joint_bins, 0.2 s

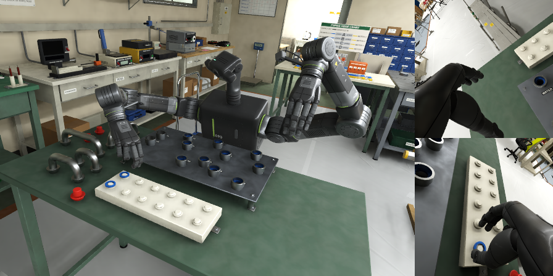R joints 123 36 -83 70 116 -77 -30, 632 -142 939, -1 1 -100, 39 92 0, 43, tips 15 18 124, 24 76 125, 7 76 125, -10 40 66, -21 39 59. L joints 156 56 -82 91 97 -107 36, 473 315 1135, 0 0 -100, -100 0 0, 96, tips 15 12 123, 21 -106 124, 4 -106 125, -13 -107 122, -28 -104 102. Torso joints 103. Base. Camera 1240 398 1411, -83 -37 -43, -44 89 8

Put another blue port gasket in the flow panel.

121 105 125 78 123 129 111 115 128 128 128 128 128 128 128 128 128 128 128 128 128 128 128 128 128 128 129 128 128 128 255 128 128 128 128 128 128 128 128 128 128 128 128 128 128 128 129 128 128 128
